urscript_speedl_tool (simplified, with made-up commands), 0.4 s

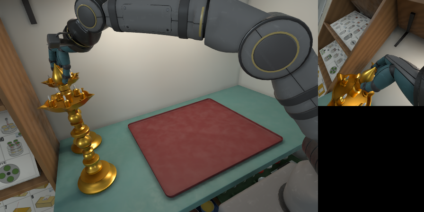R -279 118 446, -40 91 5, -72 -35 60, 23, tips 12 13 105, 12 60 106, 6 37 59. Base. Camera 1378, -5 47 88, 100 10 0

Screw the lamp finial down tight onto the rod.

speedl(in_tool([0.000, 0.000, 0.001, 0.00, 0.00, 0.00]), a=5)
rq_move(197)
set_thumb([-0.046, 0.017, 0.000])
set_index([0.045, -0.015, 0.000])
set_middle([0.000, 0.000, 0.000])
set_base([0.000, 0.000, 0.000])
